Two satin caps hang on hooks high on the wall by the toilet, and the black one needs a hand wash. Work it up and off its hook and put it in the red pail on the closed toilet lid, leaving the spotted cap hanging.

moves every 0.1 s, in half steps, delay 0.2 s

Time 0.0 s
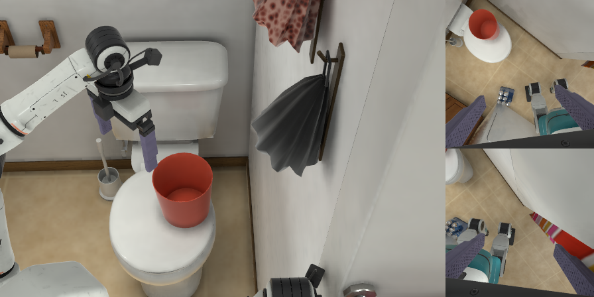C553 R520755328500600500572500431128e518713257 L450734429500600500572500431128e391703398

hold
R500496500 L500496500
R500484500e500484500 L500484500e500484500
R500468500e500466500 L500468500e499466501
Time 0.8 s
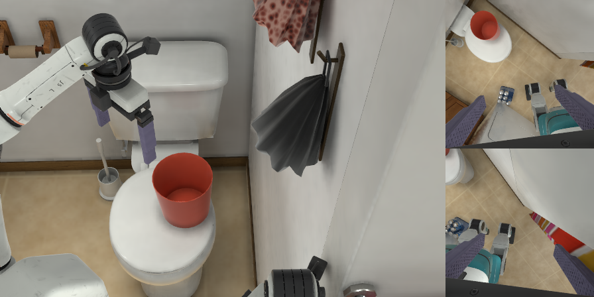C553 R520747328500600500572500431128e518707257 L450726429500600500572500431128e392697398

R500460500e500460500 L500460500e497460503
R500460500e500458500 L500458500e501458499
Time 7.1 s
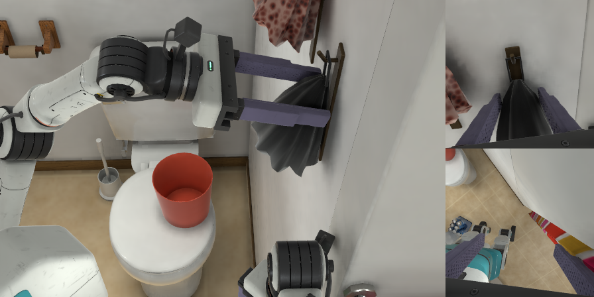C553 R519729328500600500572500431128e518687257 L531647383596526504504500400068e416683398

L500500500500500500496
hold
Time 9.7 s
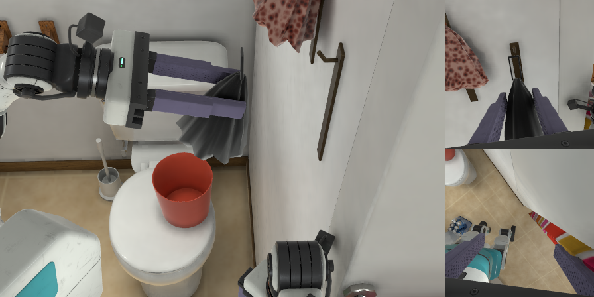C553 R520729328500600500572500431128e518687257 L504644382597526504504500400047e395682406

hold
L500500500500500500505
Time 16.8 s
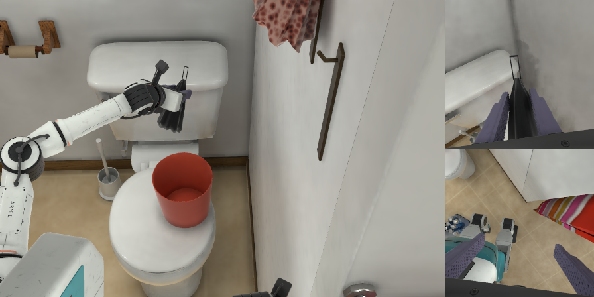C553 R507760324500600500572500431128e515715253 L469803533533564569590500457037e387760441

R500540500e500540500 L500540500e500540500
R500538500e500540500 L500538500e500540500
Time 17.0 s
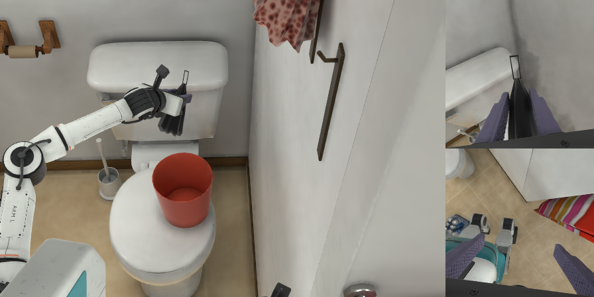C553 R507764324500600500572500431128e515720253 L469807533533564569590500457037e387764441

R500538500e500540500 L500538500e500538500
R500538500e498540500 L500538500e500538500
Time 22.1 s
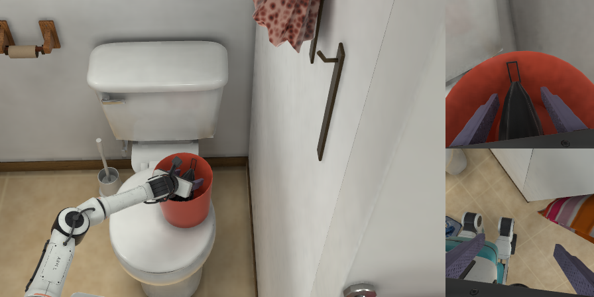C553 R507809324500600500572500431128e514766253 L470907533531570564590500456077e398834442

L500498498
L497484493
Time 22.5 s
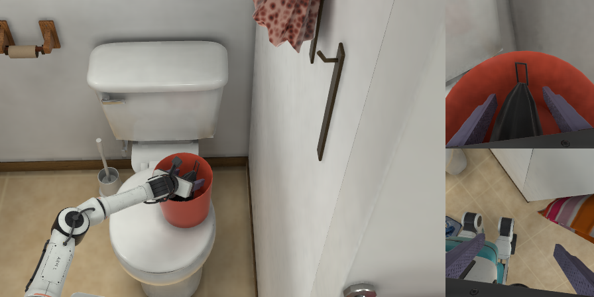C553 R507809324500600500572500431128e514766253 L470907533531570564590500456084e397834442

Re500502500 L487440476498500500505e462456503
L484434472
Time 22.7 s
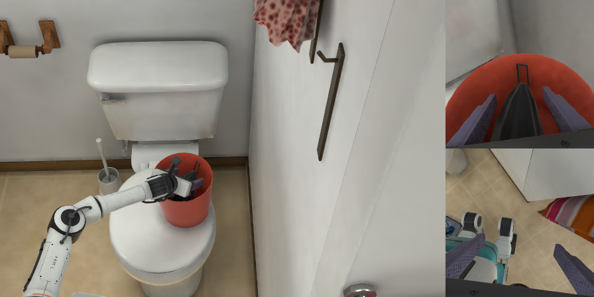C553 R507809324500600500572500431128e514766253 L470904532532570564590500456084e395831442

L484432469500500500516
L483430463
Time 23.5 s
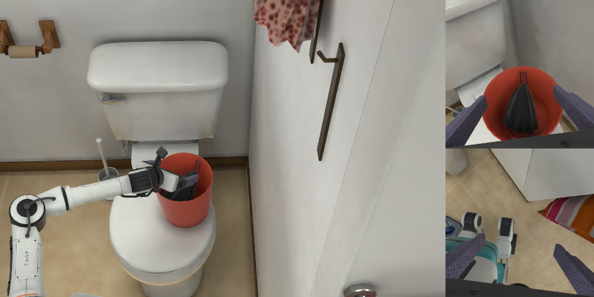C553 R507809324500600500572500431128e514766253 L462873516531570564590500456123e373816440

L490470480
L494484491
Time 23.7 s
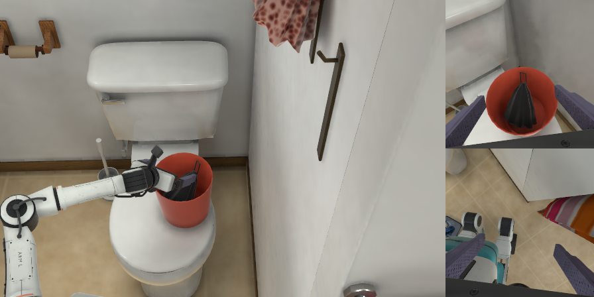C553 R507809324500600500572500431128e514766253 L460866511532570564590500456127e369814439

L499494496
hold
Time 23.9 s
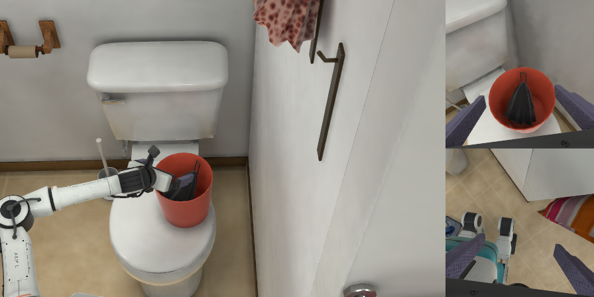C553 R507809324500600500572500431128e514766253 L458863509531570564590500456127e367813438

hold
hold
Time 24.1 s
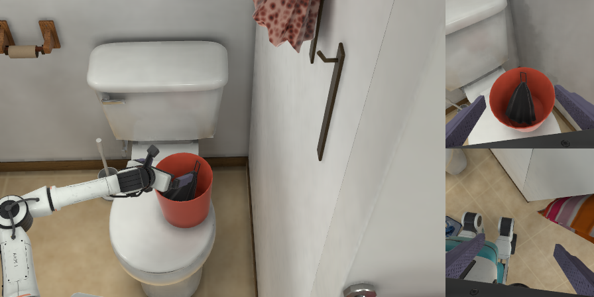C553 R507809324500600500572500431128e514766253 L458862508532570564590500456127e367813438

hold
hold
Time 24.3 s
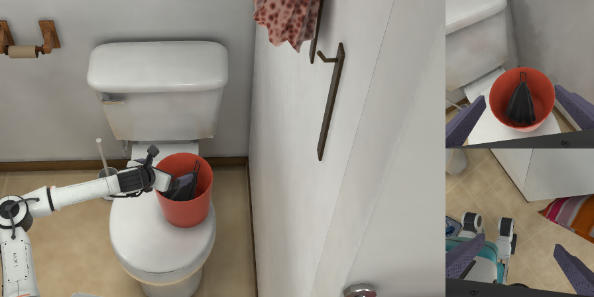C553 R507809324500600500572500431128e514766253 L458862508532570564590500456127e367813438

hold
hold
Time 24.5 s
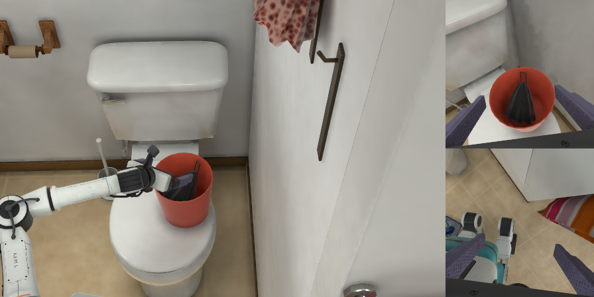C553 R507809324500600500572500431128e514766253 L458862508531570564590500456127e367813438

hold
hold
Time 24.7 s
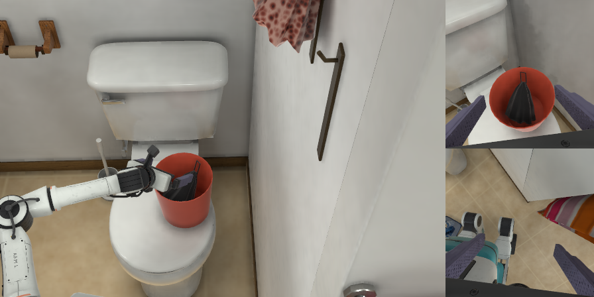C553 R507809324500600500572500431128e514766253 L458862508531570564590500456127e367813438

done
